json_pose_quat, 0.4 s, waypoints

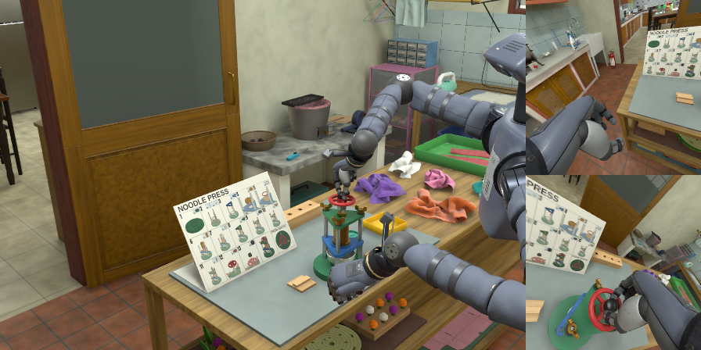R 512 -160 278, 0 0 -100, 53 -85 0, 10, tips 15 29 124, 15 64 125, 7 45 63, -10 43 56, -22 42 51. L 441 301 234, 7 -42 -91, -98 -17 0, 15, tips 15 -26 124, 15 -68 125, 7 -43 74, -10 -40 66, -22 -39 59. Base. Camera 317 1412 978, 25 -89 -37, -97 -26 -3
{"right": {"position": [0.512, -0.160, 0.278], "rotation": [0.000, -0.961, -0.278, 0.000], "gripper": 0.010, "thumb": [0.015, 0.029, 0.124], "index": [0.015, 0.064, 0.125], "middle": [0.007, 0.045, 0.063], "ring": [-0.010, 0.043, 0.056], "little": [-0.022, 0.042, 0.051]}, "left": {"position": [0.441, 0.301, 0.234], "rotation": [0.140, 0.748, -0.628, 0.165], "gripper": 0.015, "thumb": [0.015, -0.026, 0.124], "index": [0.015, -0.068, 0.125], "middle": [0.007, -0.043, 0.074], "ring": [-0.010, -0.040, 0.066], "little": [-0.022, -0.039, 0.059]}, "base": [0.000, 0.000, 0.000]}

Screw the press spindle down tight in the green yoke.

{"right": {"position": [0.511, -0.160, 0.279], "rotation": [-0.004, -1.000, -0.012, -0.003], "gripper": 0.000, "thumb": [0.015, 0.042, 0.121], "index": [0.017, 0.051, 0.122], "little": [-0.021, 0.041, 0.051]}, "left": {"middle": [0.007, -0.044, 0.074], "little": [-0.021, -0.039, 0.059]}}
